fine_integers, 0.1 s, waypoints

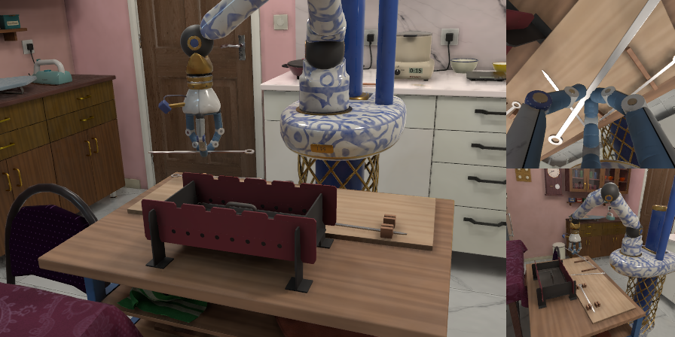R 417 -202 145, 0 0 -100, -94 -34 0, 4, tips 0 -14 146, 5 5 145, -7 5 145. Base. Camera 1452 349 482, -88 -36 -32, -37 93 -4
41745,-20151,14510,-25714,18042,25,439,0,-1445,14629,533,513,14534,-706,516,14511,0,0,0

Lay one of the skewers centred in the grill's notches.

47773,-17650,17238,-29048,11981,24,0,0,-597,14270,-318,-114,13958,16,-16,14081,-14,-11,-5
